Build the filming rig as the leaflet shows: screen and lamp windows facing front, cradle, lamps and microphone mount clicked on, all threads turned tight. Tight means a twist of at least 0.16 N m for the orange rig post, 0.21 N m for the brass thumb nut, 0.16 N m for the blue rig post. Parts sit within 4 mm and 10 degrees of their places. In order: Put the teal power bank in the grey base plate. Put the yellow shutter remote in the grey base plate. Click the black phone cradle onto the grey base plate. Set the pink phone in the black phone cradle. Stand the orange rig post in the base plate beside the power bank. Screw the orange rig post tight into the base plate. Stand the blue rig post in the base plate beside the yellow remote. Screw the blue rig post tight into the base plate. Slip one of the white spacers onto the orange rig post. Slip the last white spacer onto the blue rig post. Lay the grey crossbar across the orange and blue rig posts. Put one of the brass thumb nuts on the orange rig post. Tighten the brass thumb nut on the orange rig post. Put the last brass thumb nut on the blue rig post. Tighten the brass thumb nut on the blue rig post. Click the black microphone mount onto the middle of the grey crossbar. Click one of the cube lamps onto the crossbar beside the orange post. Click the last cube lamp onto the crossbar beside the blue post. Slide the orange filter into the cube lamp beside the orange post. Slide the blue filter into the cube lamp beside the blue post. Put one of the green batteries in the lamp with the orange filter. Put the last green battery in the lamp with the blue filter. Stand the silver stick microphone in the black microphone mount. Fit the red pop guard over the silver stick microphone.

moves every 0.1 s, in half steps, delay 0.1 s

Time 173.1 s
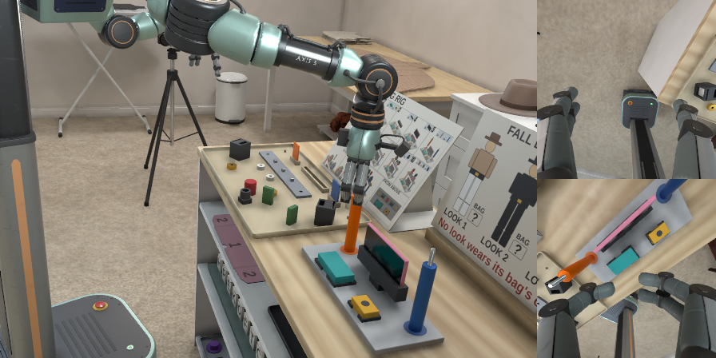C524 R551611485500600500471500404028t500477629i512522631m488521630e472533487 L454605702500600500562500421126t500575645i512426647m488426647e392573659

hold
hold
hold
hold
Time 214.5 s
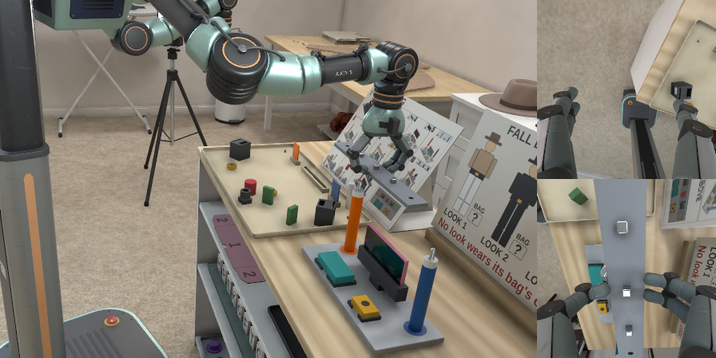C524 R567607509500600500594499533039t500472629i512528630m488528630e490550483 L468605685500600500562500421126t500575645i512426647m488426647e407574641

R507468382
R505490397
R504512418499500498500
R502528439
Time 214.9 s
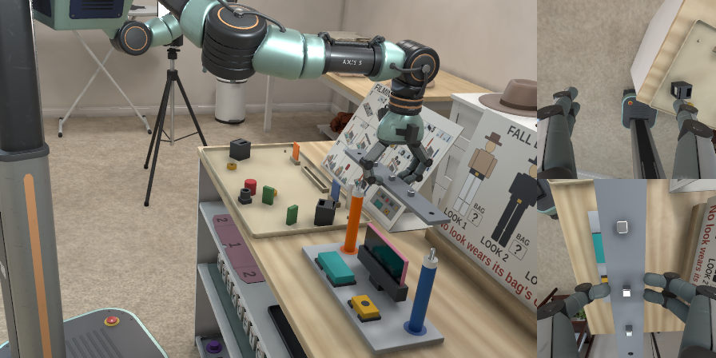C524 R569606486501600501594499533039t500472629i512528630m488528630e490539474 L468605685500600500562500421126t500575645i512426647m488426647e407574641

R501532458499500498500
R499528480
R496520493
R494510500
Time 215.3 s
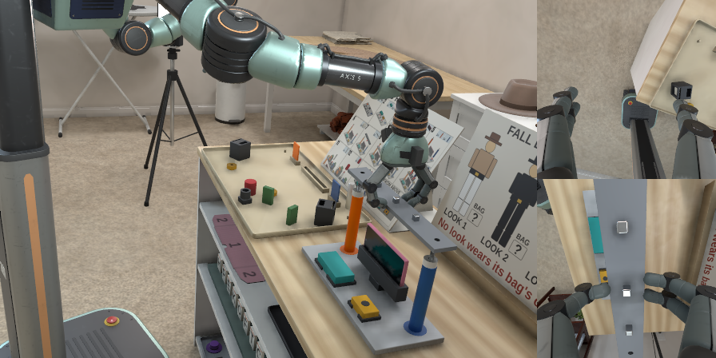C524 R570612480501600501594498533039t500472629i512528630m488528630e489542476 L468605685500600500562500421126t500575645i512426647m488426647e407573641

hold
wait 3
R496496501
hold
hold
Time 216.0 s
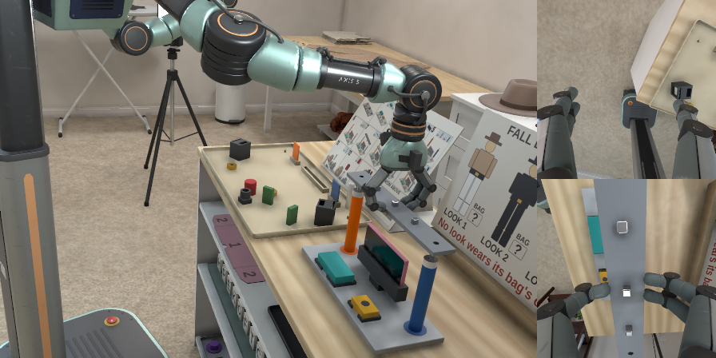C524 R569613480501600501594498533039t500472629i512528630m488528630e489542476 L468605685500600500562500421126t500575645i512426647m488426647e407574641

hold
hold
hold
hold
R494494502
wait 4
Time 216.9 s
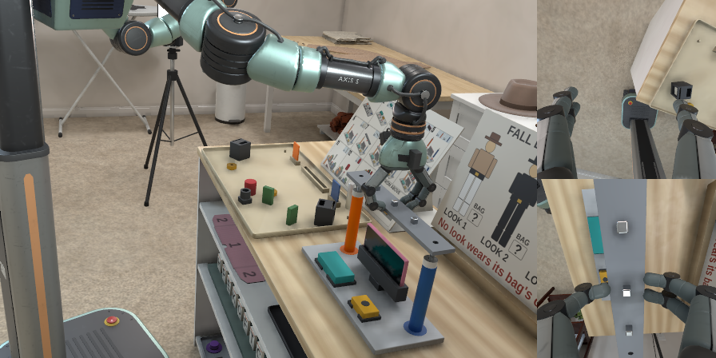C524 R569613481501600500594498533039t500472629i512528630m488528630e489542475 L468605685500600500562500421126t500575645i512426647m488426647e407574641

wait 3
R496496501499500502500
R495498504
hold
R496500501
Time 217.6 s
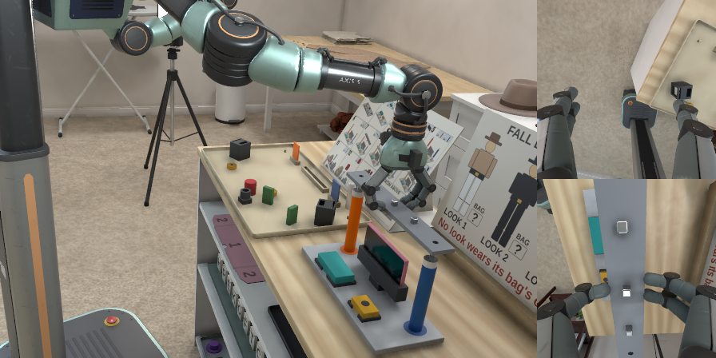C524 R569613481500600500594500533039t500472629i512528630m488528630e490543477 L468605685500600500562500421126t500575645i512426647m488426647e407574641

R496504499
R494506500
R496506501
R496506501
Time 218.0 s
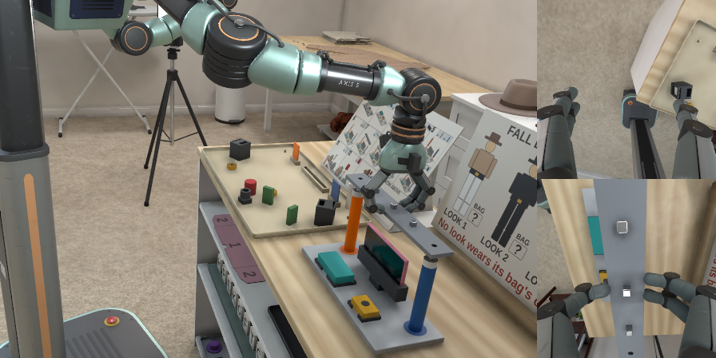C524 R569615481500600500594500533039t500472629i512528630m488528630e490544477 L468605685500600500562500421126t500575645i512426647m488426647e407574641

R496504501
R496504499
R496506499
R496506501
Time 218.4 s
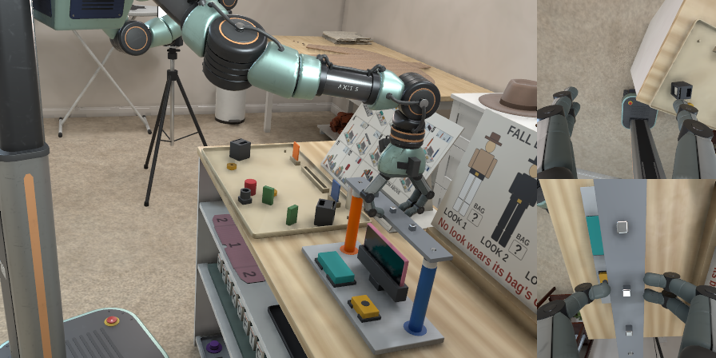C524 R569618481500600500594500533039t500472629i512528630m488528630e490545478 L468605685500600500562500421126t500575645i512426647m488426647e407574641

R496504501
R496504501
R496506499
R496504499
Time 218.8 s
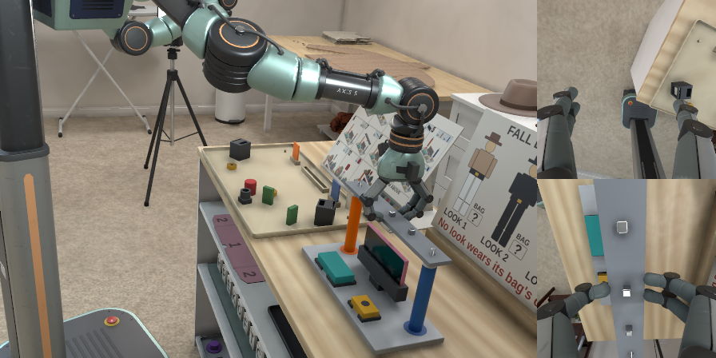C524 R569619481500600500594500533039t500472629i512528630m488528630e490546479 L468605685500600500562500421126t500575645i512426647m488426647e407574641

hold
R496496501
hold
hold
hold
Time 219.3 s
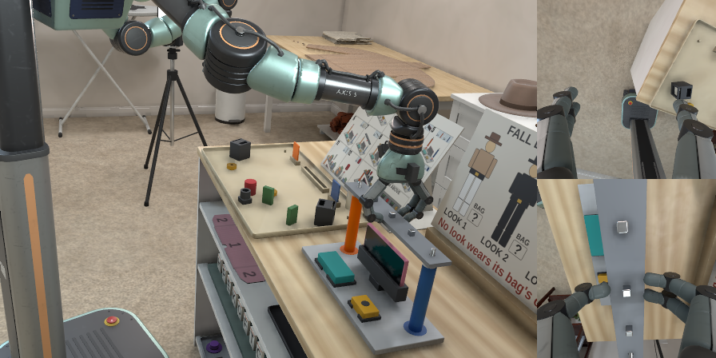C524 R569619481500600500594500533040t500471629i512529630m488529630e490547480 L468605685500600500562500421126t500575645i512426647m488426647e407574641

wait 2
Rt500507497i500496499m500495499
Rt500503499i500498500m500498500
Rt500499500i500501500m500501500
Rt500498500i500502500m500502500
Rt500497500i500503500m500503500
Rt500497501i500503502m500503502
Rt500497501
Rt500497502
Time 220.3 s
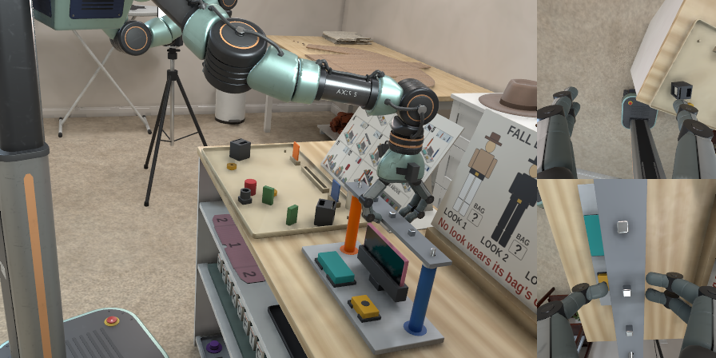C524 R569619481500600500594500533048t500467630i512533632m488533632e490547480 L468605685500600500562500421126t500575645i512426647m488426647e407574641

hold
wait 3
R496484501
R495468504
R490450509500496500500
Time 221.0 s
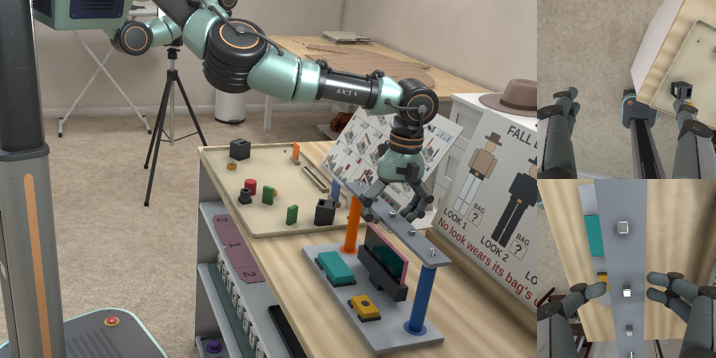C524 R569617481500600500594500533050t500466631i512533632m488533632e490545478 L468605685500600500562500421126t500575645i512426647m488426647e407574641

R485440521500488500500t500504498i500496498m500496498
R475444538500478500500t500505498
R462460558500470500500i500496499m500496499
R449482580501460502500t500504500i500496500m500496500
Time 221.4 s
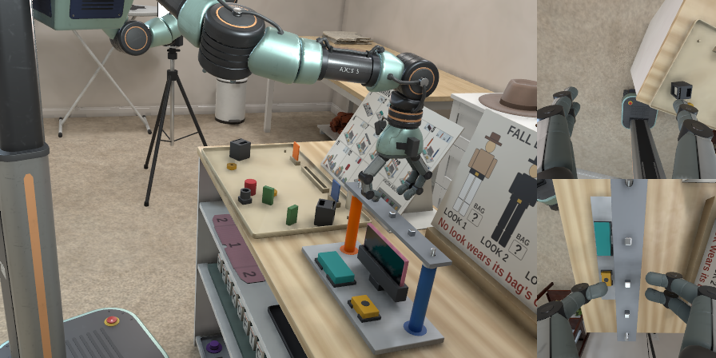C524 R566607487500600499590500544043t500470630i512530631m488530631e488535470 L468605685500600500562500421126t500575645i512426647m488426647e407574641

R443502594501452502500t500504499i500498499m500498499
R439522604502448501500t500501500i500498500m500498500
R437534604502446501500t500502499i500498499m500498499
R436538607502444499500t500504499i500496499m500496499
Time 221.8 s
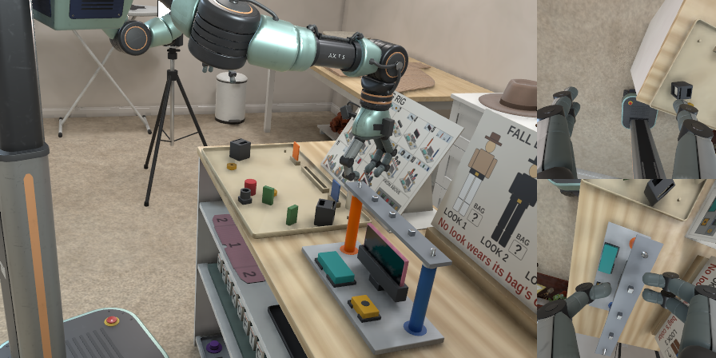C524 R554609508500600500569501573037t500473629i512527630m488527630e485541470 L468605685500600500562500421126t500575645i512426647m488426647e407573641

R437538604500446500500t500499500i500500501m500500501
R436540609500446500500t500498501i500501501m500501501
R438540608500446500500
R439538604500446500500
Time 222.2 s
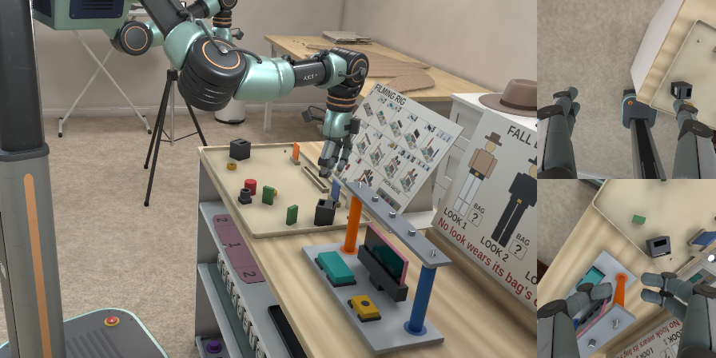C524 R540619534500600499529501596036t500473629i512526631m488526631e478563483 L468605685500600500562500421126t500575645i512426647m488426647e407573641

R438540606500446500500
R438540608500446500500
R439540604500446500500
R439546604500446500500
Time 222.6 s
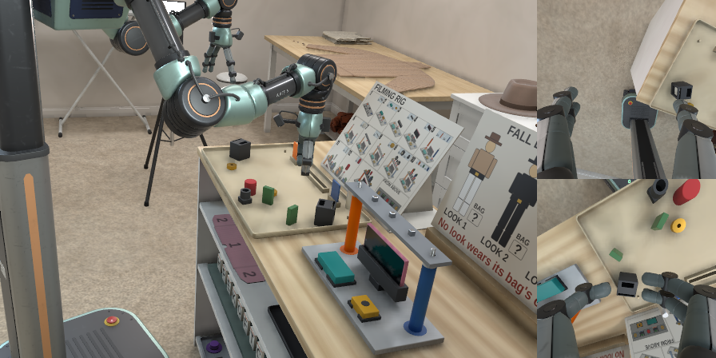C524 R529627554500600499494501600037t500472629i512526631m488526631e467582506 L468605685500600500562500421126t500575645i512426647m488426647e407573641

R441552597500450500500
R450560584500458500500
R460566567500466500500
R471564545502476499500
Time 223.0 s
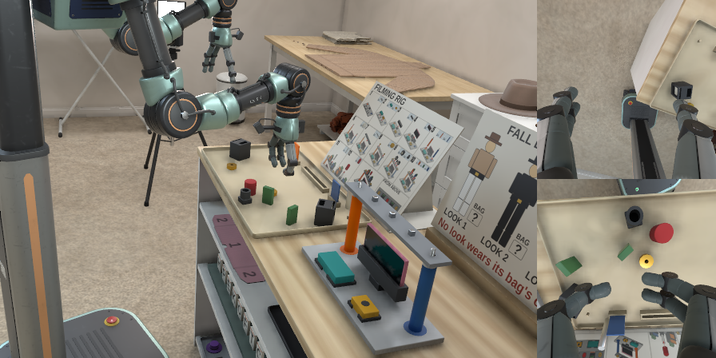C524 R517640574500600499460501592037t500472629i512526631m488526631e454589527 L468605685500600500562500421126t500575645i512426647m488426647e407574641

R482554526502484499500
R491542511
R497526503
R498512499
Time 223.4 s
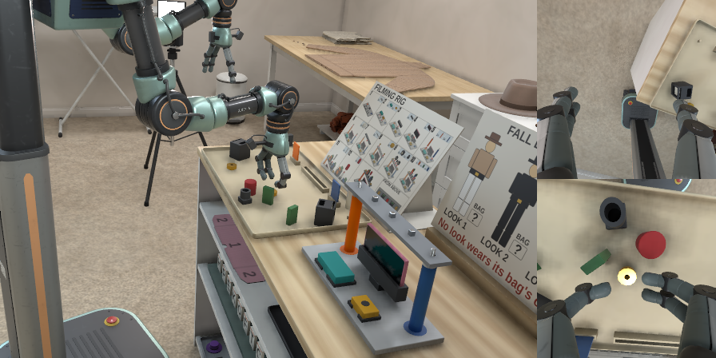C524 R514651579499600500451500587037t500472629i512526631m488526631e451589531 L468605685500600500562500421126t500575645i512426647m488426647e407574641

hold
hold
hold
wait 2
R501500498
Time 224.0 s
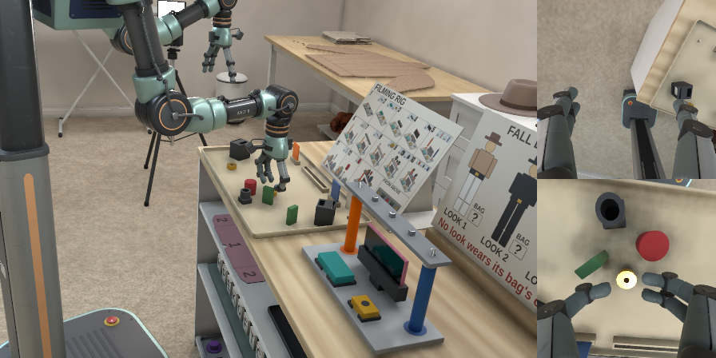C524 R514652579500600500451500587037t500472629i512526631m488526631e451589530 L468605685500600500562500421126t500575645i512426647m488426647e407574641

hold
R499498498
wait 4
R498498499500498500500
hold
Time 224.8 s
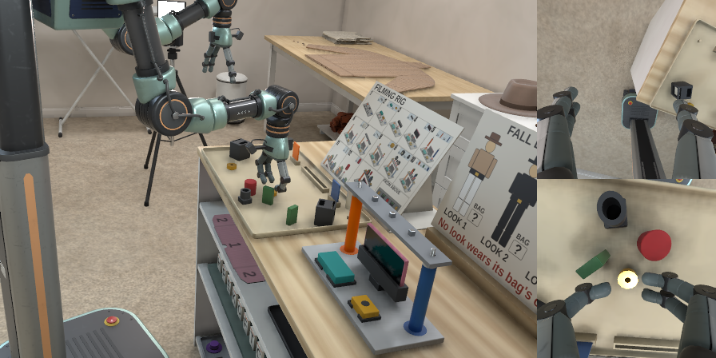C524 R515652579500600500451500587037t500472629i512526631m488526631e451589530 L468605685500600500562500421126t500575645i512426647m488426647e407574641

hold
R500512500
R500524500499502498500t500505500i500496500m500496500
R498528501t500509500i500492500m500492500
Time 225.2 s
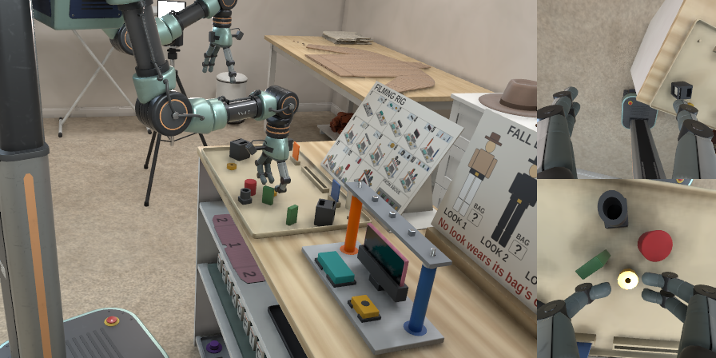C524 R515655579500600500451500587035t500473630i512526631m488526631e451589531 L468605685500600500562500421126t500575645i512426647m488426647e407574641

R498524499t500504499i500497499m500497499
R498514499t500501500i500497500m500497500
Rt500501500i500495500m500495500
Ri500495500m500495500
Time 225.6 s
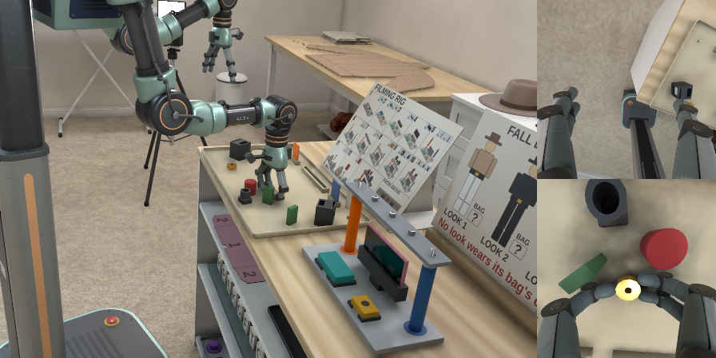C524 R515658579500600500451501587025t500478629i512520631m488520631e451589531 L468605685500600500562500421126t500575645i512426647m488426647e407574641

Rt500503500i500495500m500495500
Rt500502499i500498499m500498499
Rt500507496i500495497m500495497
Rt500512493i500491495m500492495
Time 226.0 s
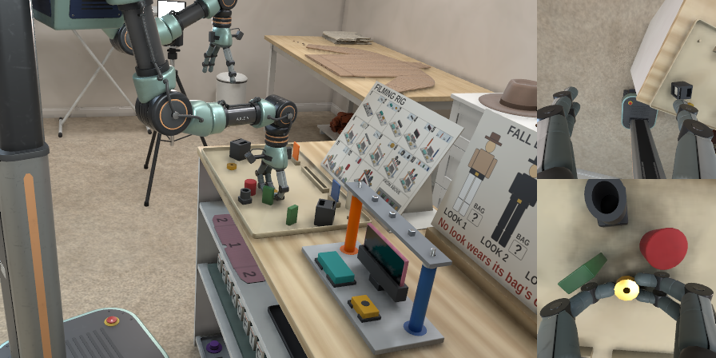C524 R515658579500600500451501587022t500479629i512518631m488517631e451589531 L468605685500600500562500421126t500575645i512426647m488426647e407574641

R499488498m500491495
R499474498502498499500t500512494i500489495m500490495
R504456491502496499500t500511495m500490496
R509440481500492500500
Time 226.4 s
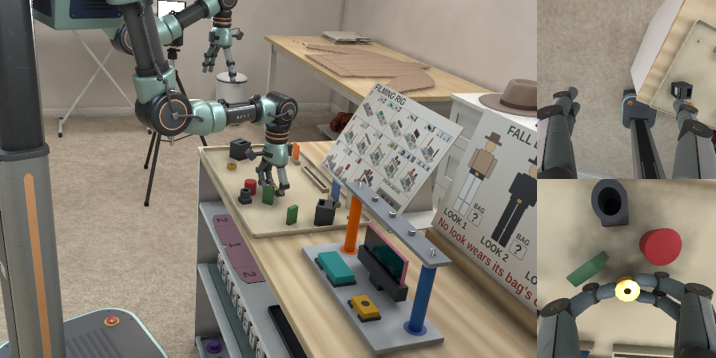C524 R515653578501600500450500587019t500481628i512517630m488517630e451589529 L468605685500600500562500421126t500575645i512426647m488426647e407574641

R520430468501486502500
R530424452501478502500
R541426437500472500500
R548434425500466500500
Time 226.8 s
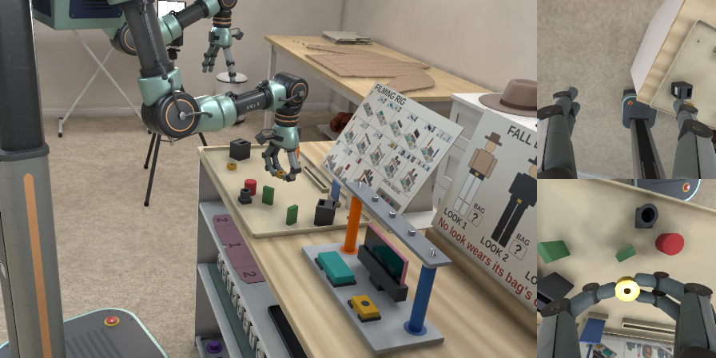C524 R521638568500600501438500578019t500481628i512517630m488517630e459587519 L468605685500600500562500421126t500575645i512426647m488426647e407574641

R553440415500462500500
R557444412500460500500
R558448409500458500500
R558450409500458500500
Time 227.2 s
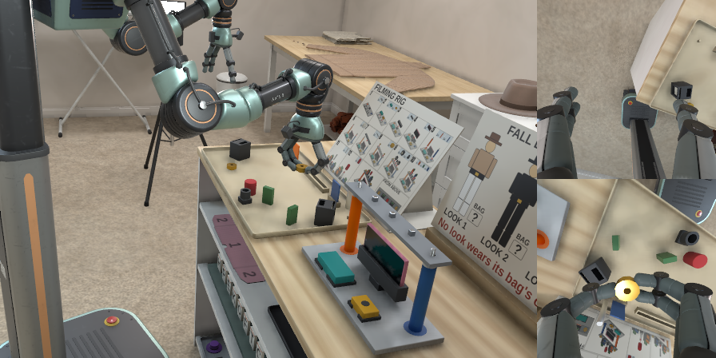C524 R536625547500600501415500553019t500481628i512517630m488517630e472577499 L468605685500600500562500421126t500575645i512426647m488426647e407574641

R558450409500460500500
R556448410500460500500
R554448410500460500500
R553452415499462498500
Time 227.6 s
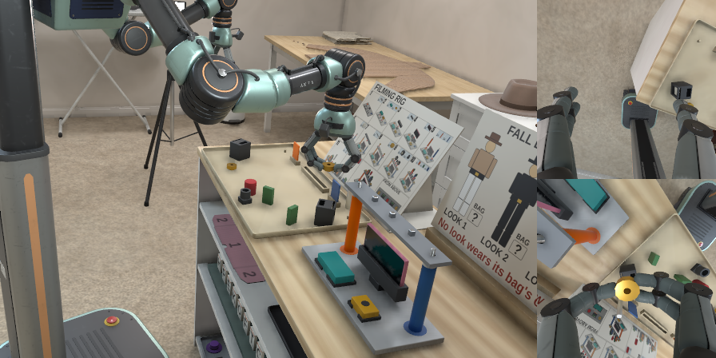C524 R547616530499600501404499529019t500481628i512517630m488517630e482559483 L468605685500600500562500421126t500575645i512426647m488426647e407574641

R547464423499464498500
R543476430499468498500
R531490446500476500500
R521498463500482500500
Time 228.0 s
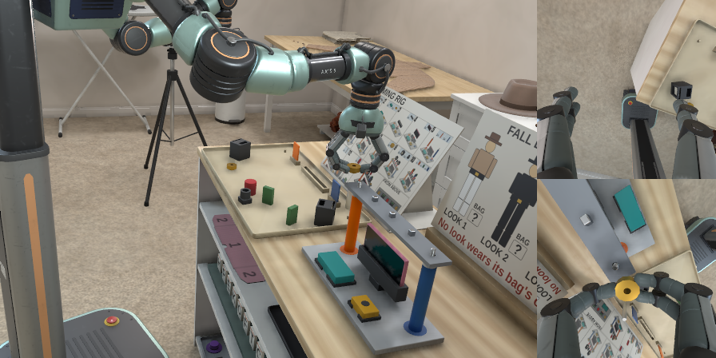C524 R557611515500600501400500506019t500481628i512517630m488517630e486549477 L468605685500600500562500421126t500575645i512426647m488426647e407574641

R511506480
R502510493499496498500
R498506499
hold
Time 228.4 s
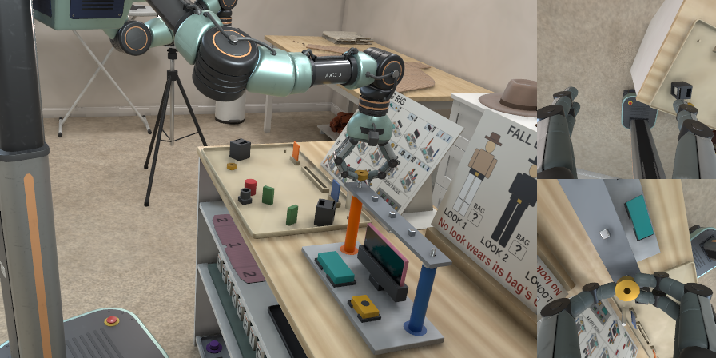C524 R559613513500600501400500501019t500481628i512517630m488517630e486550478 L468605685500600500562500421126t500575645i512426647m488426647e407574641

hold
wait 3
R494496502
hold
hold
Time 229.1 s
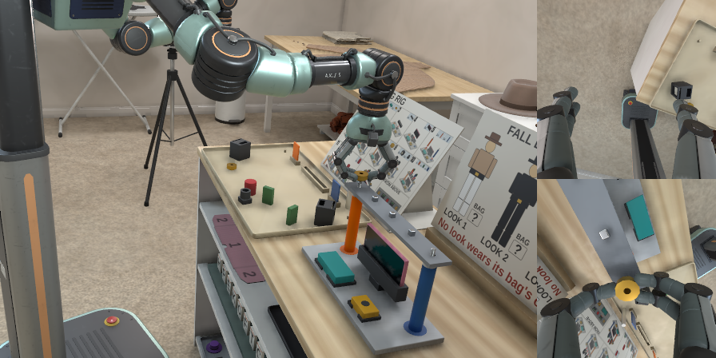C524 R558613513500600501400500502019t500481628i512517630m488517630e486550478 L468605685500600500562500421126t500575645i512426647m488426647e407574641

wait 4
R496496501498500501500
R498496499497500503500
R498498499
R496500499
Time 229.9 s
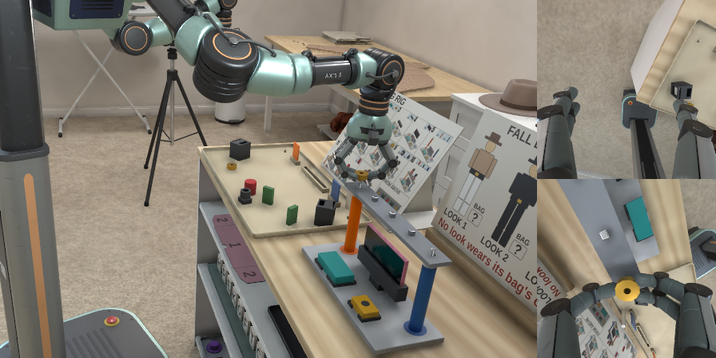C524 R558613512498600499400498501019t500481628i512517630m488517630e487551479 L468605685500600500562500421126t500575645i512426647m488426647e407574641

R496502499
R496504501
R496506501
R498508501
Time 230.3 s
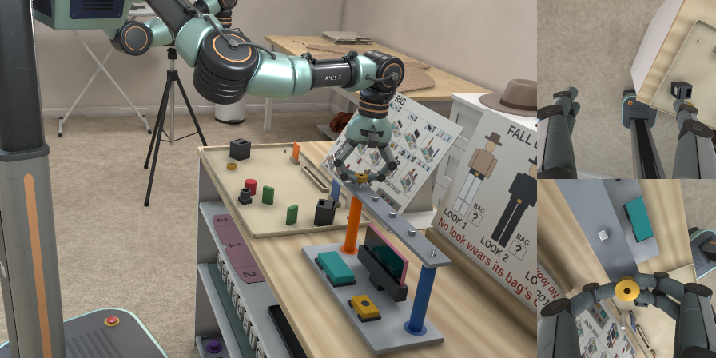C524 R558615512499600499400499501019t500481628i512517630m488517630e486552480 L468605685500600500562500421126t500575645i512426647m488426647e407574641

R498508499
R496506499
R496504499
hold
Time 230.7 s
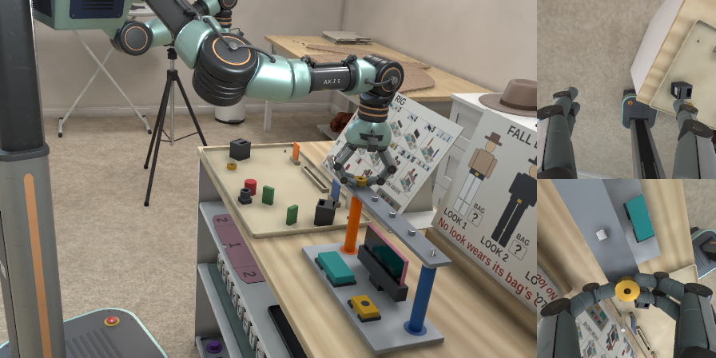C524 R558616513499600499400499501019t500481628i512517630m488516630e486553480 L468605685500600500562500421126t500575645i512426647m488426647e407573641

hold
hold
R496502499500526500500t500512495i500489495m500489495
R496502499500554500500
R496502499500582500500
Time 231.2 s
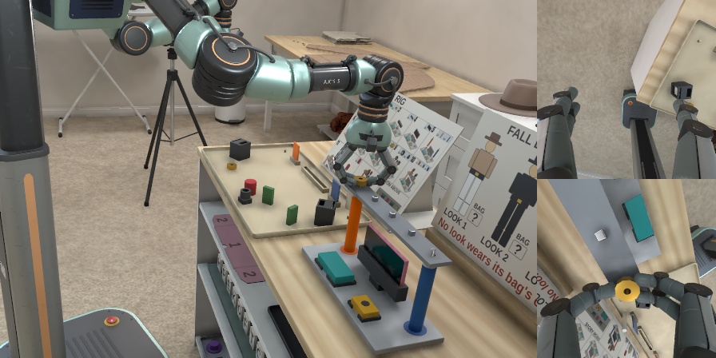C524 R558616513499600500401499514019t500481628i512517630m488516630e486553480 L468605685500600500562500421126t500575645i512426647m488426647e407573641

R496502499500602500500
R496502499498614501500
R496502499498614501500
R496502501500614500500
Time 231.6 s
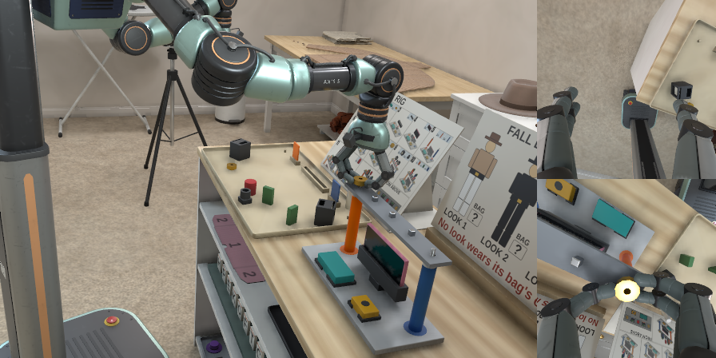C524 R558616512498600500437499578019t500481628i512517630m488516630e486553480 L468605685500600500562500421126t500575645i512426647m488426647e407573641

R496502501500614500500
R496502501500614500500
R496502501500618500500
R496502501499616498500
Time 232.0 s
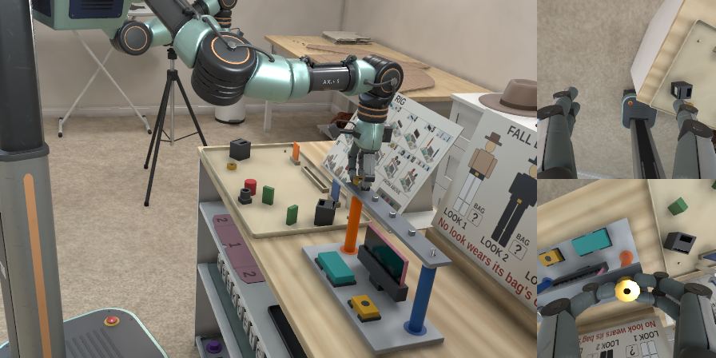C524 R558616513499600501516499599019t500481629i512517630m488516630e486552480 L468605685500600500562500421126t500575645i512426647m488426647e407573641

R496502501499614498500
R496502501500614500500
R496502501500616500500
R498502501500616500500
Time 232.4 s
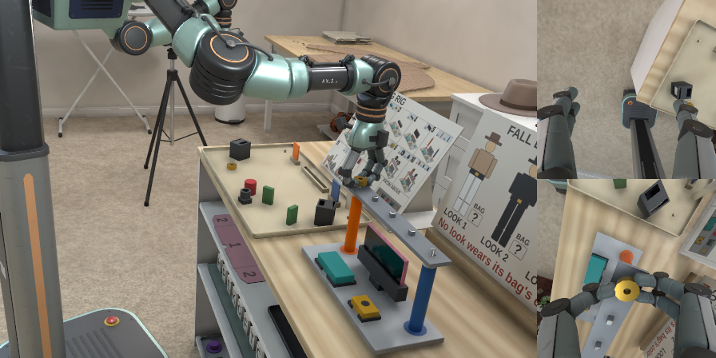C524 R558616513500600501584499555019t500481629i512517630m488516630e485552479 L468605685500600500562500421126t500575645i512426647m488426647e407573641

R498502501500616500500
R498502501500616500500
R498502501500614500500
R498502501500616500500
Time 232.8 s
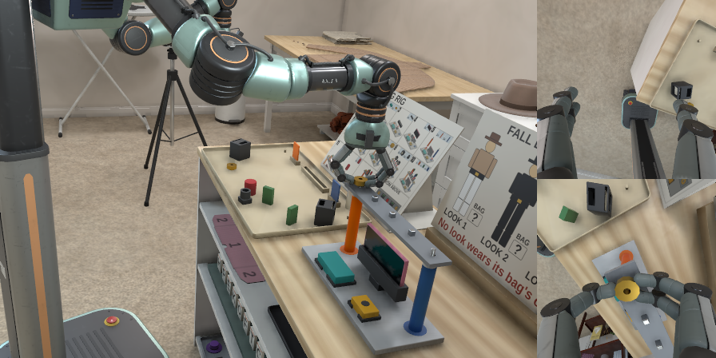C524 R558616513501600500596499473019t500481629i512517630m488516630e486552479 L468605685500600500562500421126t500575645i512426647m488426647e407573641

R498502501499614498500
R498502501499614498500
R498502501500614500500
R498502499500614500500
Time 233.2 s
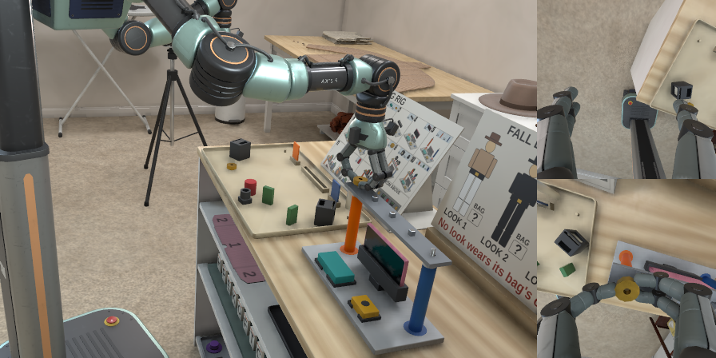C524 R558616513501600499535499406019t500481629i512517630m488516630e486553480 L468605685500600500562500421126t500575645i512426647m488426647e407573641

R498502499500616500500
R498502499500618500500t500512494
R498502499500610500500t500509496i500492497m500492497
R498502499498594501500t500503499i500497499m500497499
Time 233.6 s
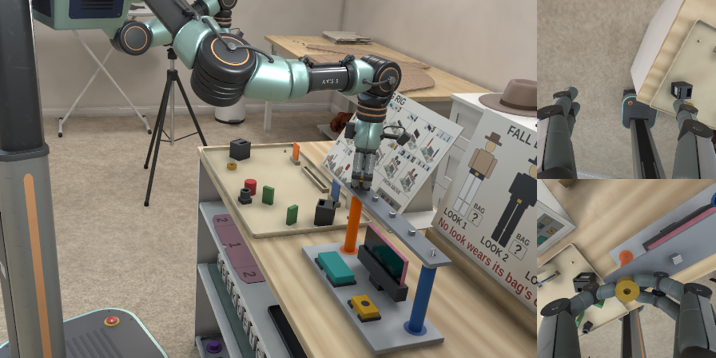C524 R558616513500600499463499407019t500481628i512517630m488516630e486553480 L468605685500600500562500421126t500575645i512426647m488426647e407573641

R498502499498570501500t500499500i500501500m500501500
R498502499500542500500t500498500i500502500m500502500
R498502499500510500500t500497500i500503500m500503500
R498502501500476500500t500496500i500504500m500504500
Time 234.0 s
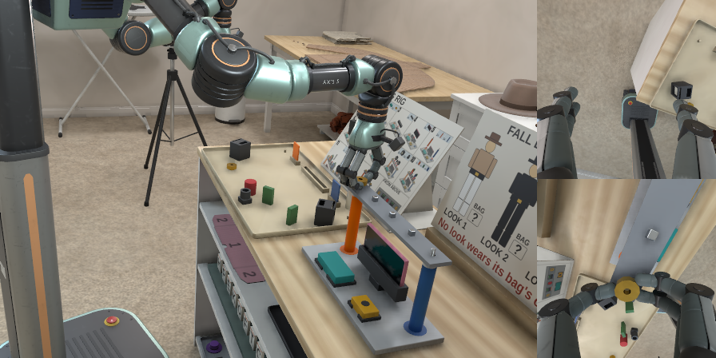C524 R558616513499600498428498431023t500478629i512519630m488518630e486554481 L468605685500600500562500421126t500575645i512426647m488426647e407573641

R496498501500446500500
R496496501502416499500
R496496501502394499500
R496496501500382500500i500501500m500502500
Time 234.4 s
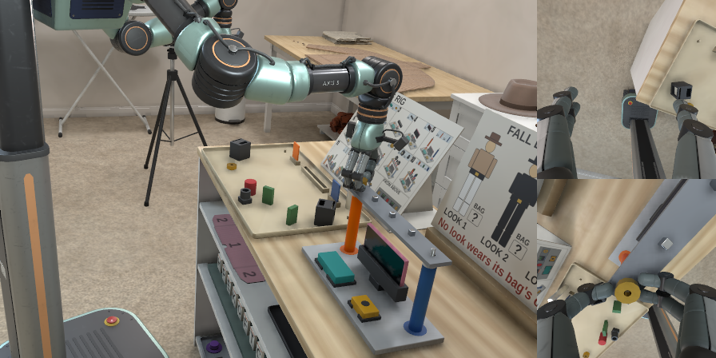C524 R559617513500600499468499405030t500475628i512522630m488522630e486553480 L468605685500600500562500421126t500575645i512426647m488426647e407574641

R494496502500384500500
R494498502501380502500t500501501
R496498499501382502500
R496496499502384501500
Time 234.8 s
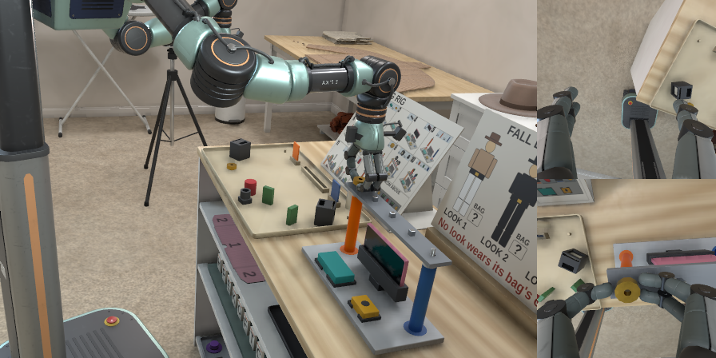C524 R558617513500600499552499414031t500475629i512523630m488523630e486553480 L468605685500600500562500421126t500575645i512426647m488426647e407574641

R496496499502384499500
R496496499500388500500
R496496499500388500500
R496498499501386502500
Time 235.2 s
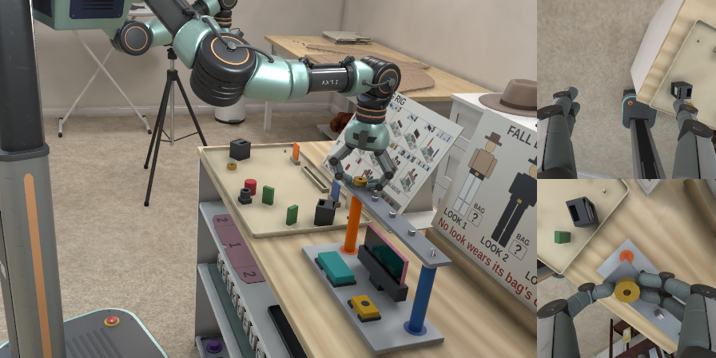C524 R558617513500600500600500493030t500476629i512523630m488524630e485553479 L468605685500600500562500421126t500575645i512426647m488426647e407574641

R495498497501386502500
R498496499500390500500
R498496499500390500500
R498498499500388500500
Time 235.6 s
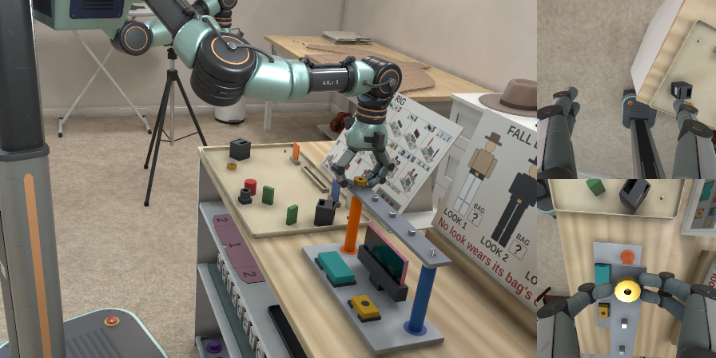C524 R558617512500600500579501561030t500476629i512523630m488524630e486553480 L468605685500600500562500421126t500575645i512426647m488426647e407574641

R498498499500386500500
R498498501500388500500
R498496501500388500500
R498496501500388500500
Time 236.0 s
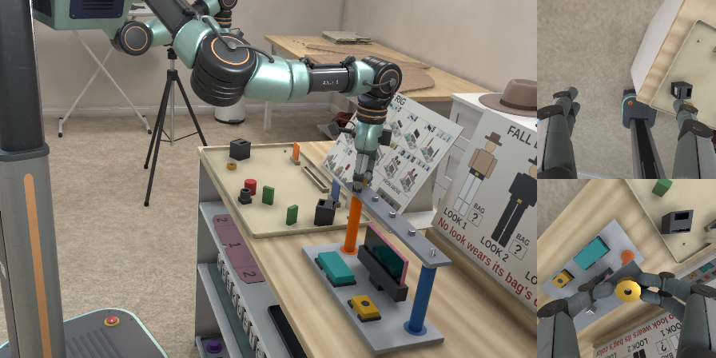C524 R558617512500600500508501600030t500476629i512523630m488524630e486553480 L468605685500600500562500421126t500575645i512426647m488426647e407574641

R498496501500386500500
R498498501501388502500
R498498501501386502500
R498498501502386499500
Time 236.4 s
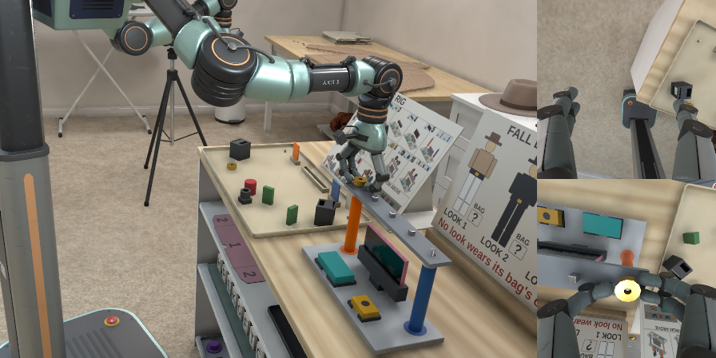C524 R559617512499600499423500564030t500476629i512523630m488524630e486553481 L468605685500600500562500421126t500575645i512426647m488426647e407574641

R498496501502388499500
R496496501500394500500t500505500i500496500m500496500
R496496501500408500500
R496496501500432500500i500496500m500496500
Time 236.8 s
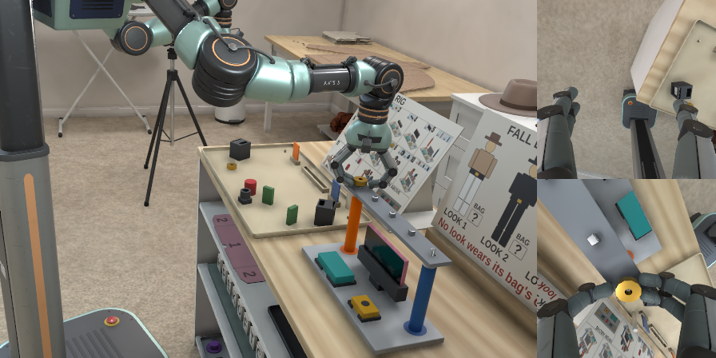C524 R559617513499600500400499500027t500478629i512521630m488522630e486553481 L468605685500600500562500421126t500575645i512426647m488426647e407574641

R498496501500462500500t500503500i500500501m500496500
Rt500498499m500500501
Rt500504497i500496498m500496498
Rt500508495i500491496m500492496
